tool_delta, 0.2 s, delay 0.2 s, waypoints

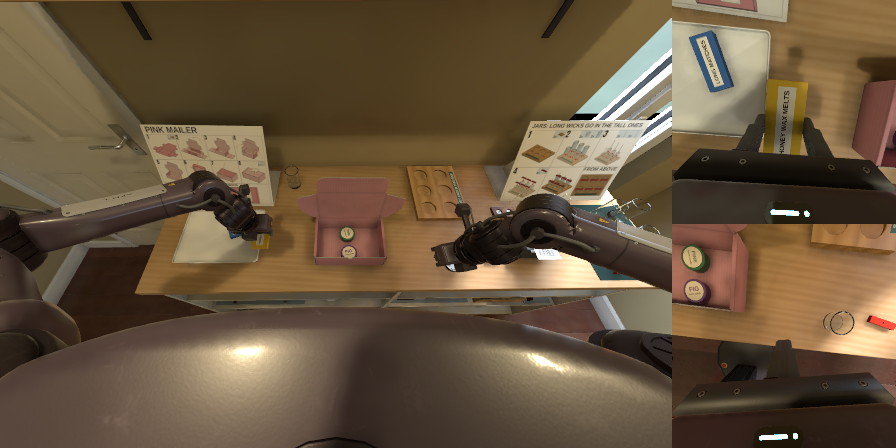R 284 576 223, -5 97 24, 98 0 20, 0. L -243 647 336, 0 97 24, 100 0 1, 49. Base. Head 0 60. Camera 762, 0 87 49, 100 0 0

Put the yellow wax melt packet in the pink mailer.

R500500500500500500500 L497603492500500498490 B500500500 E501500
